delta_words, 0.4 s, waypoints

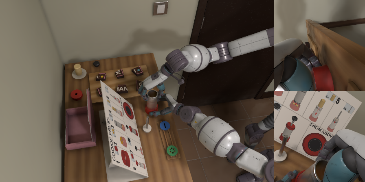R 75 1031 743, 1 100 -3, -99 1 -14, 48, tips 22 20 153, 30 87 154, 6 89 155. L 86 1133 744, -86 50 6, -8 0 -100, 62, tips 20 -16 153, 30 -98 155, 5 -99 155. Base. Camera 2022, 0 80 60, 100 0 0

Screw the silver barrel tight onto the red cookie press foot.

R left 2 down 1 away 3 cw 19 close 15t501526495i499485496m500489497 L down 1 near 1 tipaway 0 close 15t505473496i500516498m500512497 B500500500
